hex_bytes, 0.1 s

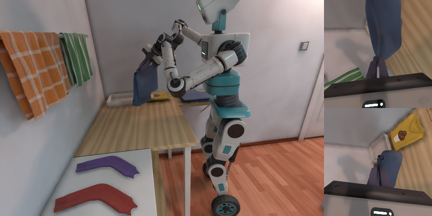R -69 199 1255, -67 67 33, 60 75 -30, 8. L -155 200 1078, -67 67 32, 60 74 -30, 7. Base. Camera 1322, -2 40 92, 100 6 0

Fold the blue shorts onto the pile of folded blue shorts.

800800800800800800F488008008008007FD7F7F52800800800
